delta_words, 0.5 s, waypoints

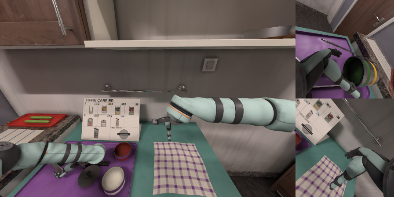R 91 333 352, 0 100 0, 4 0 100, 81, tips 13 -10 103, 18 89 104, 3 90 105. L -438 509 332, -83 17 54, 40 -50 77, 81, tips 13 25 94, 17 -103 95, 4 -104 97. Base. Camera 578, 0 43 90, 100 1 0

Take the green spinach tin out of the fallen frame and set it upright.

R right 0 L left 23 down 9 away 9 tipaway 0 close 1t500500500i500503502m500503502 B500500500
